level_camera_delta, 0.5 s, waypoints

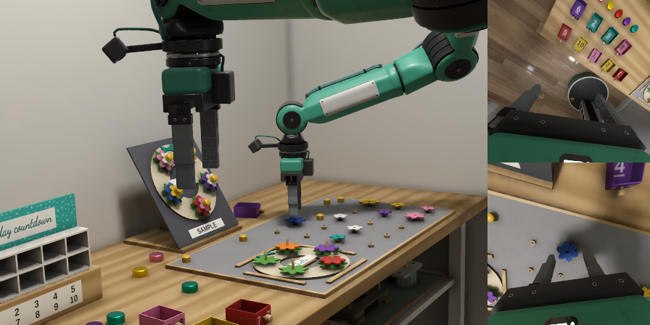R 101 434 1747, 1 100 0, 18 0 98, 55. L -60 173 912, 0 100 0, 19 0 98, 110. Base. Camera 483, -1 18 98, 100 4 0

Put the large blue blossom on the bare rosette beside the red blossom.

R499520498500500500500 L500500500 B500500500
